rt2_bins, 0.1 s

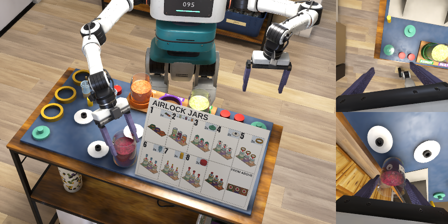R 721 -213 99, 38 36 -85, -68 73 0, 89. L 481 299 197, 0 0 -100, 0 -100 0, 128. Base. Camera 1689 -68 1318, -69 0 -73, -4 100 4

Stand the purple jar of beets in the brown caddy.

0 124 128 138 128 128 128 102 128 128 128 128 128 128 0 128 128 128
